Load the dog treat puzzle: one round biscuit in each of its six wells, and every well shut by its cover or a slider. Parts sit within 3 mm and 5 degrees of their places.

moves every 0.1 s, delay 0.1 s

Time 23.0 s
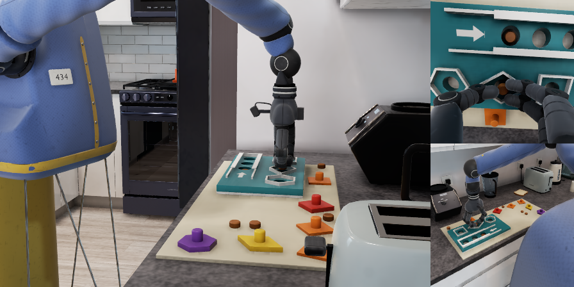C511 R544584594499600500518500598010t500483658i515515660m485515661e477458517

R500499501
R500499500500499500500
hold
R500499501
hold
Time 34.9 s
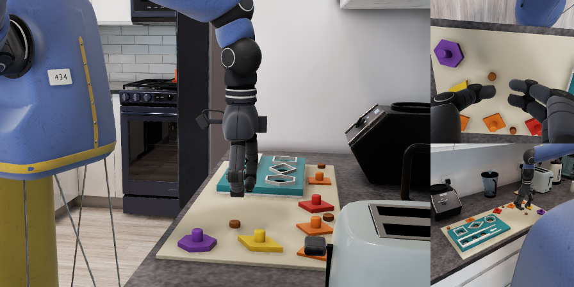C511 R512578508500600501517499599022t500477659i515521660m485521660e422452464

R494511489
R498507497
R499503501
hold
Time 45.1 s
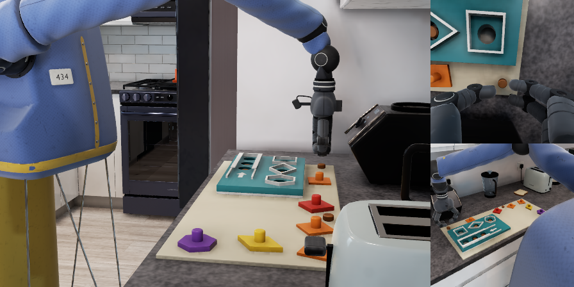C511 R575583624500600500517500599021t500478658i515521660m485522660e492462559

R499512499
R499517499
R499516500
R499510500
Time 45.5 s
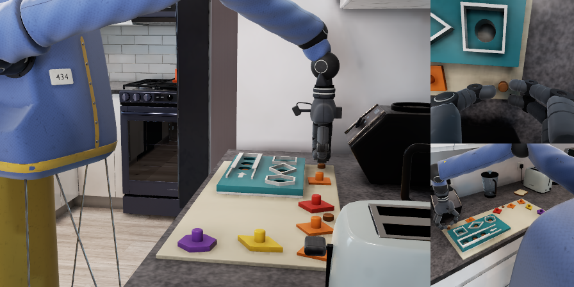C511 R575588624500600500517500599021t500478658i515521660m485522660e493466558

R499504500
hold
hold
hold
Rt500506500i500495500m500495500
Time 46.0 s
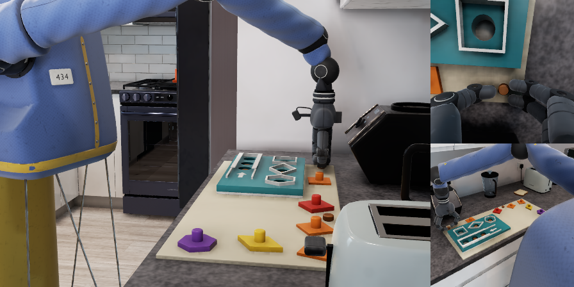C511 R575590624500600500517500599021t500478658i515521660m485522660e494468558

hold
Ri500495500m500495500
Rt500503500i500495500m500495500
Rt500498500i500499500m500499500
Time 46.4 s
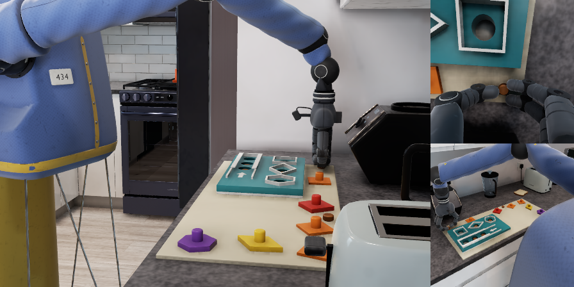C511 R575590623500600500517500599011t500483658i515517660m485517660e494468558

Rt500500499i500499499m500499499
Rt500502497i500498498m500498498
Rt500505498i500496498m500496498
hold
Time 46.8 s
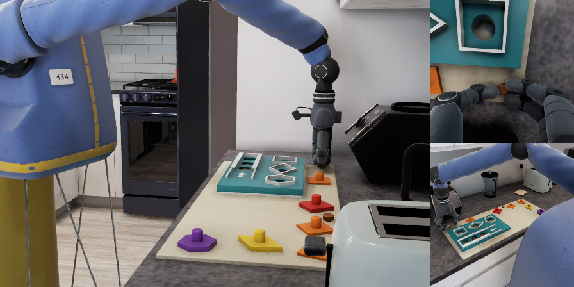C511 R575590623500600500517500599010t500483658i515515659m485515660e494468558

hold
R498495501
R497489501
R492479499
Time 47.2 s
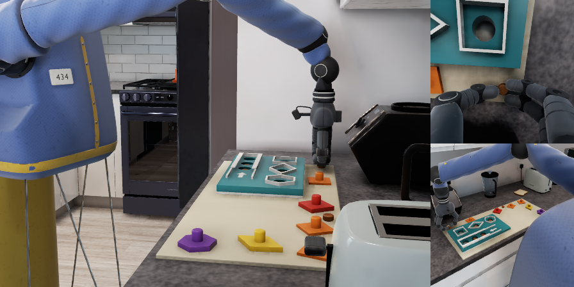C511 R575589624500600500517500599010t500483659i515515660m485515660e493467558

R483469497e491478489
R471468496e487474480
R459475495e486479471
R455489493e487488468
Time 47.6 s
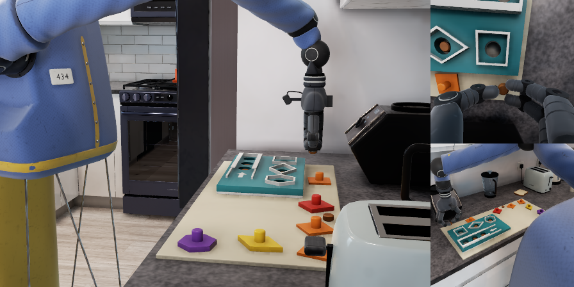C511 R566578622501600500517500599010t500483659i515515660m485515660e489458552

R457502493
R465512495
R479516498
R490515500
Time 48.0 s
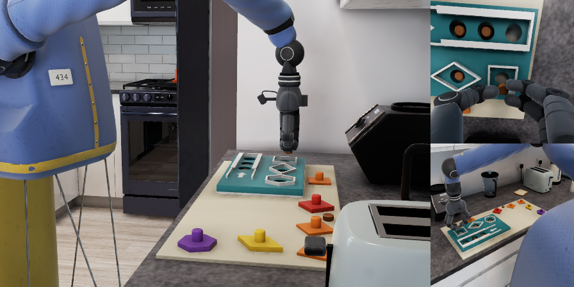C511 R550580619501600500517500599010t500483659i515515660m485515660e485455540

R496510501
R499504501
hold
hold
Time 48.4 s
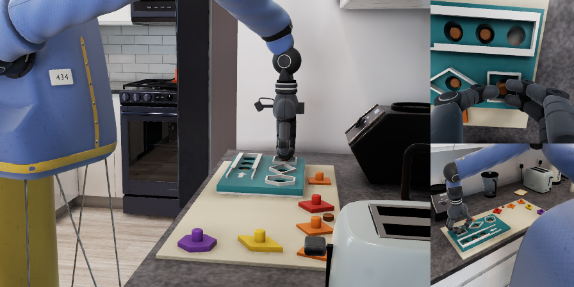C511 R548584619500600500517500599010t500483659i515515660m485515660e486458538

R499499500
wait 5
R500499502
hold
hold
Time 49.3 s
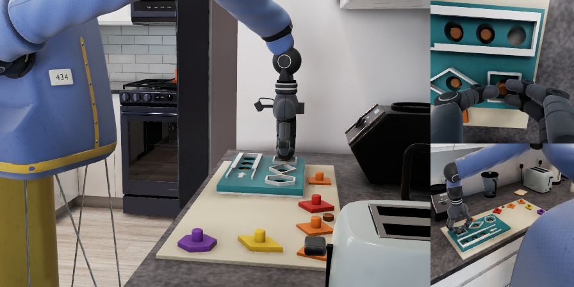C511 R548584619500600500517500599010t500483659i515515660m485515660e486458539

hold
R500499502
hold
hold
hold
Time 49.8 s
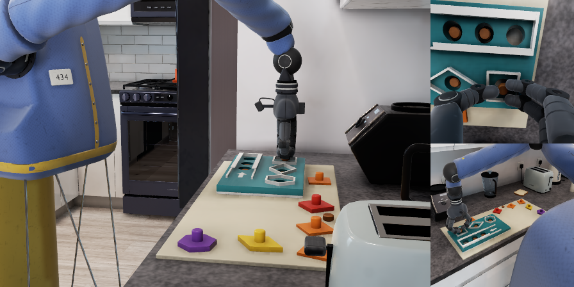C511 R549584619500600500517500599010t500483659i515515660m485515660e486458539

Rt500503499i500499500m500498500
Rt500499500i500499500m500499500
Rt500498500i500502500m500502500
Rt500497500i500503500m500503500
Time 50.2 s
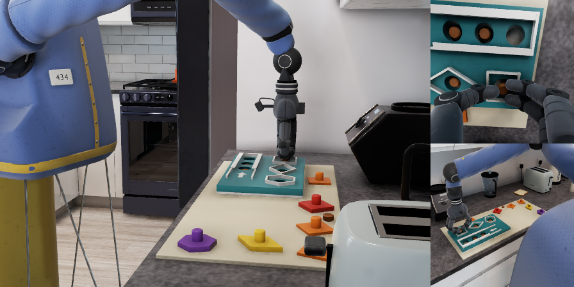C511 R549584619500600500517500599010t500483659i515515660m485515660e486458539

Rt500495500i500506500m500506500
hold
hold
hold
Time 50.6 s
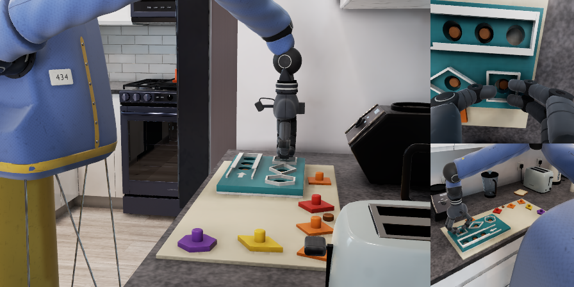C511 R549584619500600500517500599020t500478659i515520660m485520660e486458539

Ri500501500m500501500
hold
R500496499
R500491494
R501486482
R502484467e488490477
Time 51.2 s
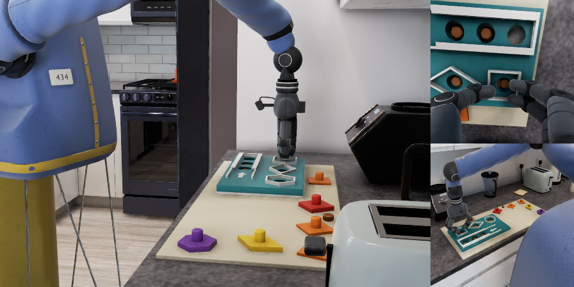C511 R549582618500600500517500599022t500477659i515521660m485521660e485457538

R503485455e484488471
R504488449500501500500e483492468
R504491447e484496468
R503494447e484498469
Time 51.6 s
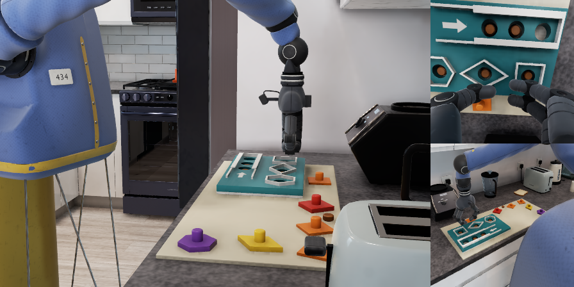C511 R551577601500600500517500598022t500477659i515521660m485521660e479452526

R504495448e484498471
R504496448500501500500e485499473
R504497448
R504498448499501500500
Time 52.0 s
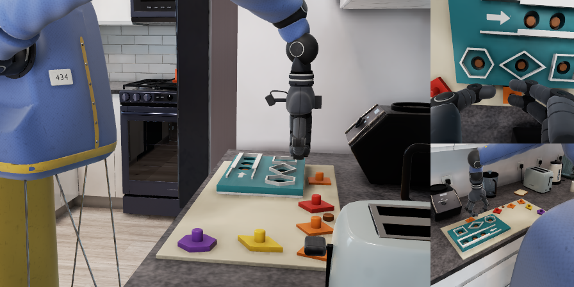C511 R553574575500600501519499598022t500477659i515521660m485521660e469451510

R504499447
R504499448499501500500e487502480
R504500448e487501482
R504500448e488502483
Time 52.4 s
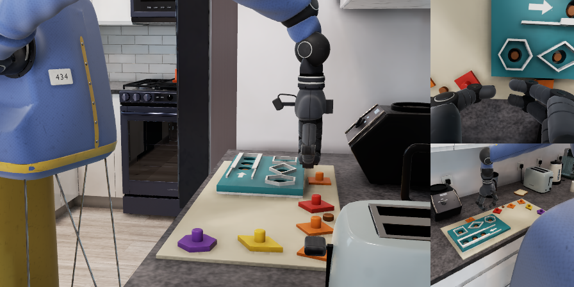C511 R554575555500600501520499598022t500477659i515521660m485521660e465451502

R504502448
R504503447499501500500
R504505449
R504507452e495509488
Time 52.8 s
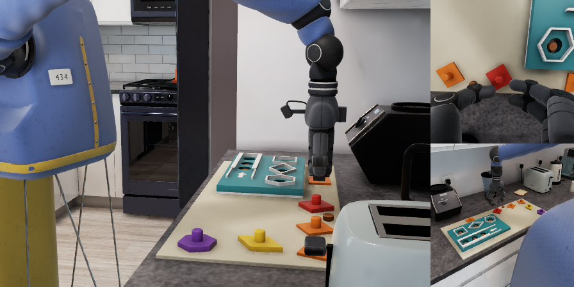C511 R556576532500600501520499598022t500477659i515521660m485521660e459452495

R503510462e497509491
R501511474e500510494
R500510486
R500506495
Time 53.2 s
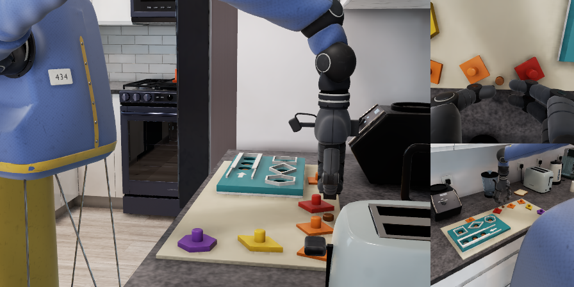C511 R558580515500600501521499598022t500477659i515521660m485521660e457455490

R500502500
R500500502
hold
hold
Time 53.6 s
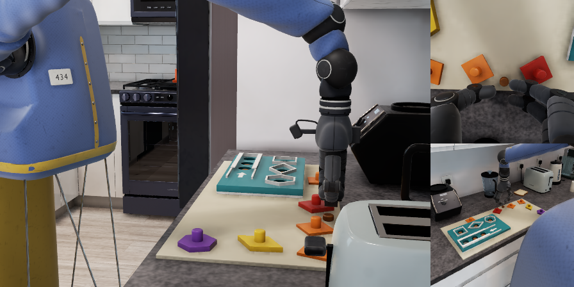C511 R558583513500600500521500598022t500477659i515521660m485521660e457457490

hold
R498505503
R496512504500501500500
R497516503
R498516502
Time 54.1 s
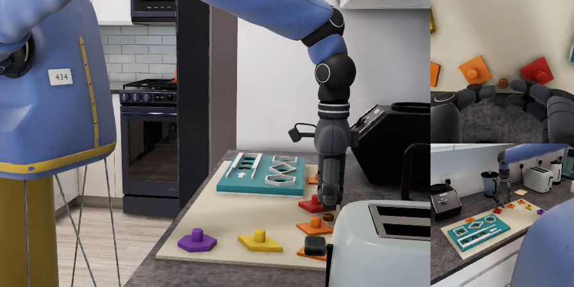C511 R558585514500600500521500598022t500477659i515521660m485521660e458458489

R499511502
hold
hold
R499499501
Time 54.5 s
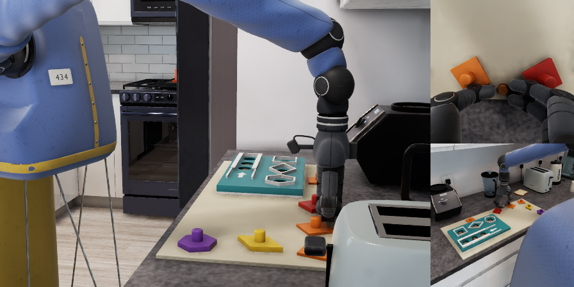C511 R557590514500600500522500598022t500477659i515521660m485521660e458462488

hold
hold
Rt500505500i500496500m500496500
Ri500495500m500495500
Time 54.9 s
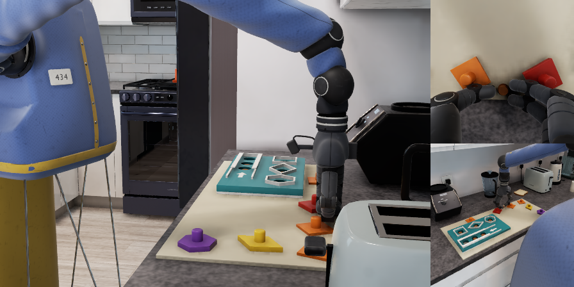C511 R557591514500600500522500598022t500477659i515521660m485521660e458462488

Rt500505500m500495500
Rt500504500i500495500m500495500
Ri500496500m500496500
Rt500498500i500500501m500499500
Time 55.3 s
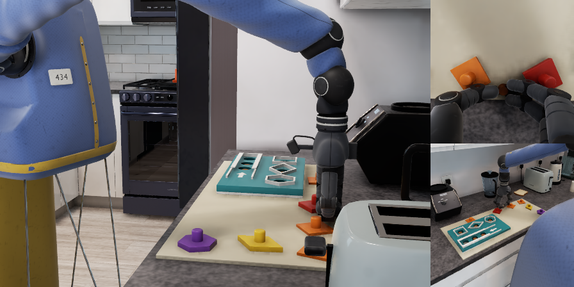C511 R557590514500600500522500598011t500483659i515516660m485516660e458462488

Rt500500499i500499499m500499499
Rt500502498i500498498m500497498
R500497502t500505498i500496498m500495498
R500490502t500505498m500496498
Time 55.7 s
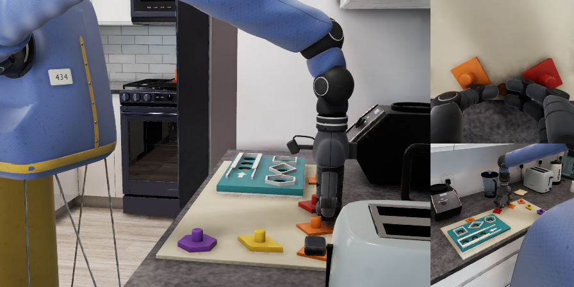C511 R557591514500600500522500598010t500482658i515515660m485515660e458462488

R499483505
R495477518e498487505
R490475533e499484508
R487478546500499500500e501487509
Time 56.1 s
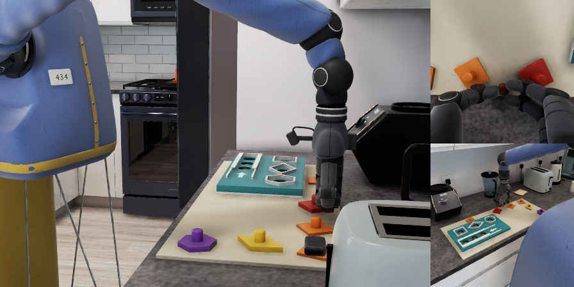C511 R556584519500600500522500598010t500483659i515515660m485515660e457456490

R486484552e504491510
R486489554e507494512
R486491554e509496513
R485493555500499500500e510497514
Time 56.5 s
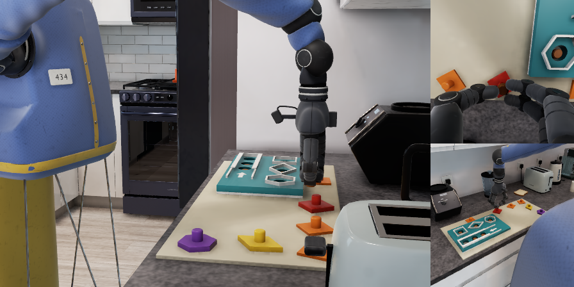C511 R551578537500600500521500598010t500483659i515515660m485515660e458452493

R485494556e511498515
R485495556e512499516
R485496555501499501500e513500517
R484497556e515501519
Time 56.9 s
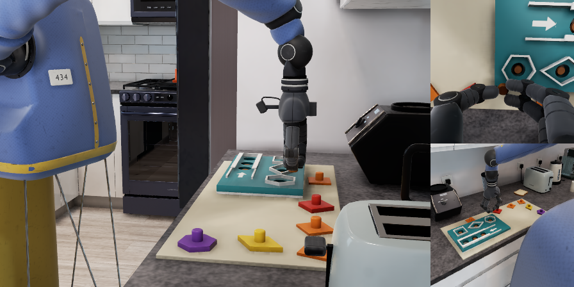C511 R544576560501600499520501598010t500483659i515515660m485515660e462450500

R484498556e515502520
R485499555e516502522
R485500555e517502524
R485500555500499500500
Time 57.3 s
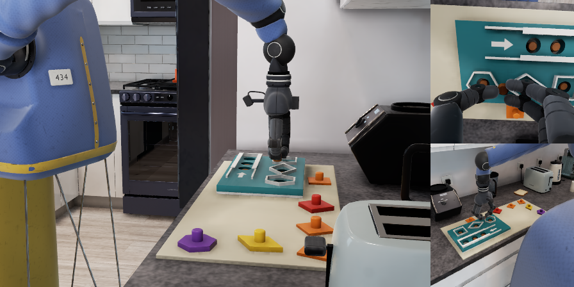C511 R538575583500600500519500598010t500483659i515515660m485515660e468449509

R484501556
R484503556501499500500
R484505554e517506530
R486506552
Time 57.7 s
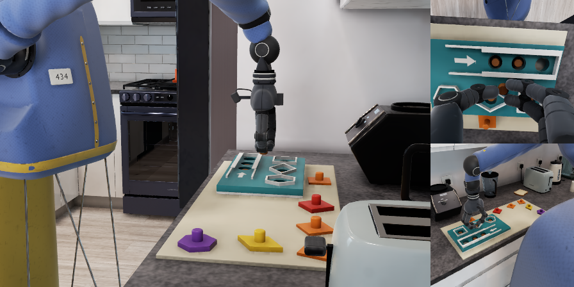C511 R530577609500600500518500598010t500483659i515515660m485515660e477450525

R487508548
R490511537
R493512525
R496509512
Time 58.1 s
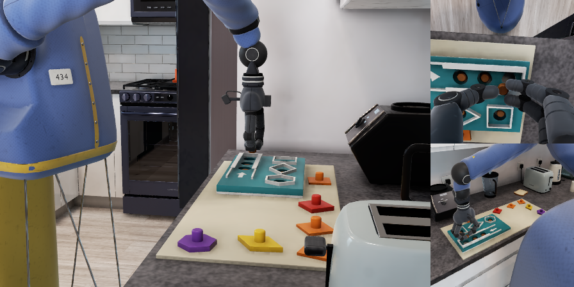C511 R526580625500600500518500598010t500483659i515515660m485515660e482453534

R498505504
R499502500
R499500500500499500500
hold
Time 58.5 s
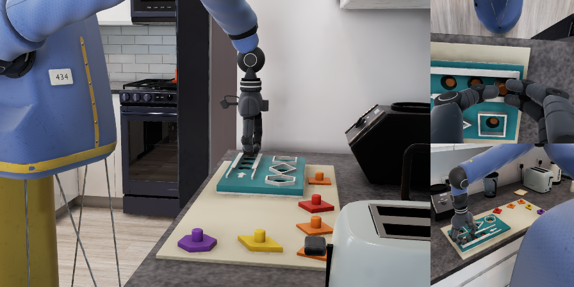C511 R525583628500600500518500598010t500483659i515515660m485515660e484455536

hold
R500500501
hold
hold
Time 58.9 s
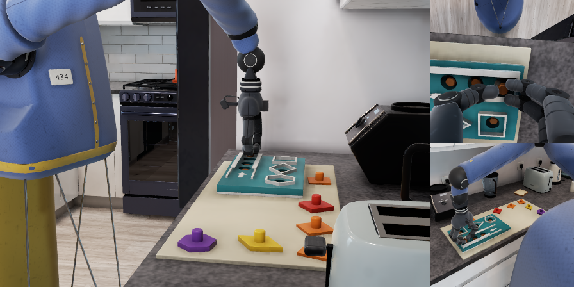C511 R525583628500600500517500599010t500483659i515515660m485515660e484455536

hold
R499499500
hold
R499499500
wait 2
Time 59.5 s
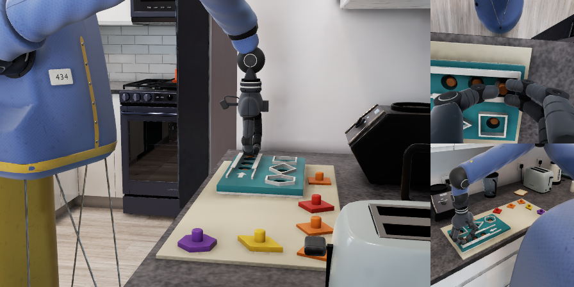C511 R525583628500600500517500599010t500483659i515515660m485515660e484455536

hold
Rt500503498i500498499m500498499
Rt500499500i500499500m500499500
Rt500498500i500502500m500502500
Rt500497500i500503500m500503500
Rt500495500i500506500m500507500
Ri500505500
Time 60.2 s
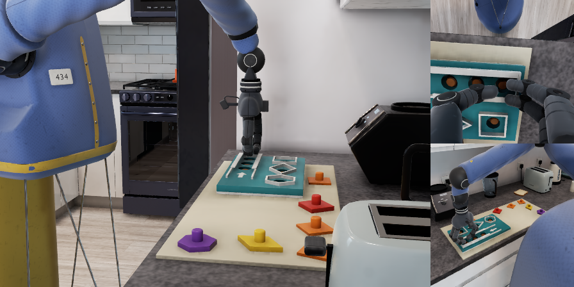C511 R525583628500600500517500599014t500480659i515517660m485516660e484455536

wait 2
Ri500501500
hold
R501495499
R503489497
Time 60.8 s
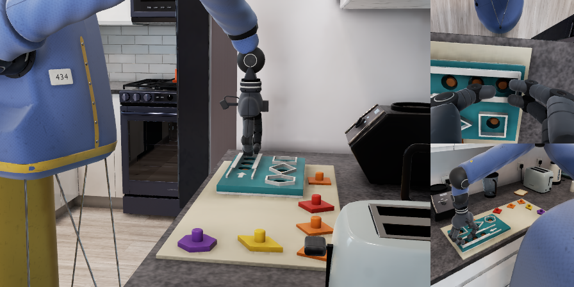C511 R525583628500600500517500599022t500477659i515521660m485521660e484455536

R510483489e493490493
R521481478501500500500e491491487
R531482469e490493482
R535487464502500500500e492498482
